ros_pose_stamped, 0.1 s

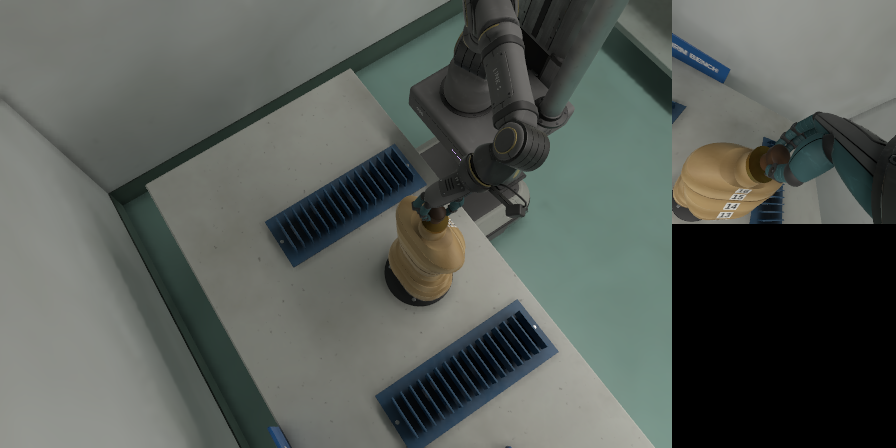R 410 289 405, 0 1 -100, 90 -44 -1, 24, tips 12 21 105, 18 57 105, 3 58 106. Base. Camera 714 523 1302, -15 -33 -93, -84 54 -6
pose: {position: {x: 0.4105, y: 0.2887, z: 0.4047}, orientation: {x: -0.848, y: -0.529, z: -0.001, w: 0.007}}
gripper: {position: 0.0240}
thumb: {thumb_x: 0.0122, thumb_y: 0.0207, thumb_z: 0.1046}
index: {index_x: 0.0178, index_y: 0.0570, index_z: 0.1054}
middle: {middle_x: 0.0034, middle_y: 0.0576, middle_z: 0.1056}
base: {forward: 0.0000, left: 0.0000, turn_left: 0.000}

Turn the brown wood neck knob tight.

pose: {position: {x: 0.4107, y: 0.2884, z: 0.4052}, orientation: {x: -0.955, y: -0.296, z: -0.002, w: 0.000}}
gripper: {position: 0.0093}
thumb: {thumb_x: 0.0163, thumb_y: 0.0477, thumb_z: 0.0952}
index: {index_x: 0.0168, index_y: 0.0394, index_z: 0.0994}
middle: {middle_x: 0.0040, middle_y: 0.0469, middle_z: 0.1016}
base: {forward: 0.0001, left: -0.0001, turn_left: 0.000}
